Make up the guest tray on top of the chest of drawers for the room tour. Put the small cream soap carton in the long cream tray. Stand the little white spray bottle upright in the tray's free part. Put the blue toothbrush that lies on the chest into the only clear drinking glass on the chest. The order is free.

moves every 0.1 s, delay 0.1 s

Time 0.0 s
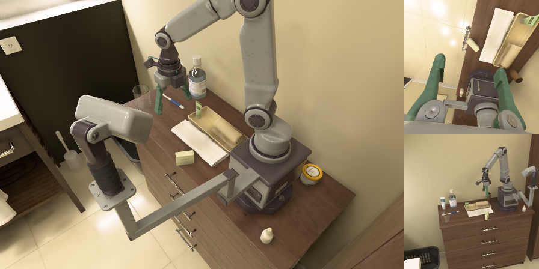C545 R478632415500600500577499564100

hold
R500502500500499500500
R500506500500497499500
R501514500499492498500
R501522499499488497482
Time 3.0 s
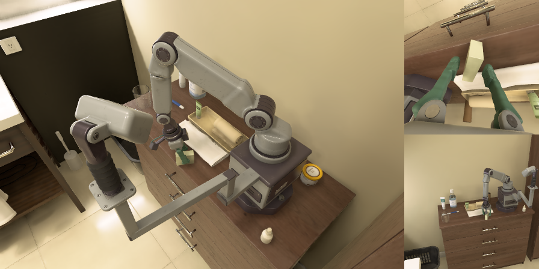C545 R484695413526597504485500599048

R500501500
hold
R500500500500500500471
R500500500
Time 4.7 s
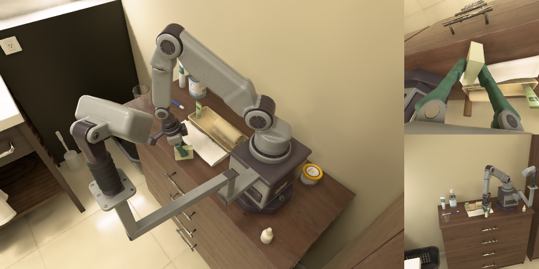C545 R483688413525597504484500599022

hold
hold
R502498505499502500500
R506495511498504501500
R513490520497508502500
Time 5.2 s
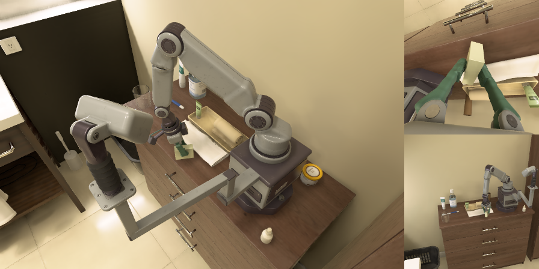C545 R484687414526597503485501599022

R519486529496512502500
R525484536495515502500
R529484541496516501500
R531485543499517500500
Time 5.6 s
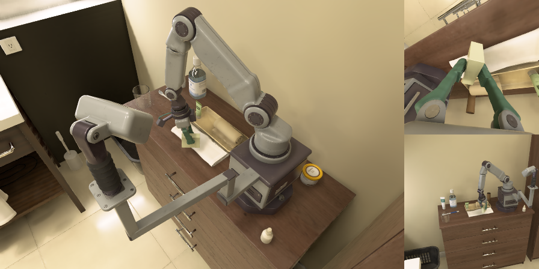C545 R491682426522597493502507600022

R531486544501518498500
R530486546504518496500
R529487547506517495500
R526487549508516496500
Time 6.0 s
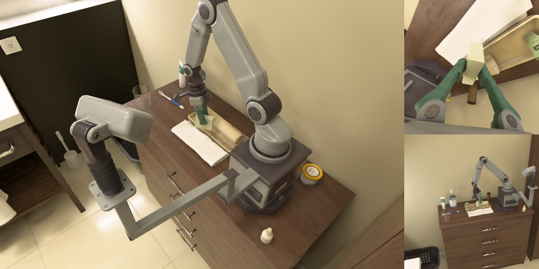C545 R505675445520597487529507596022

R522487550510516497500
R515491545509516498500
R510497539507517499500
R503510527503517500500
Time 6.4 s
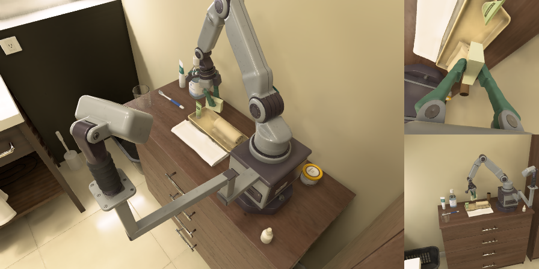C545 R515670468521598493554494584022

R497524514498516501500
R492536503494515501500
R491542497493513501500
R494538496496508501500
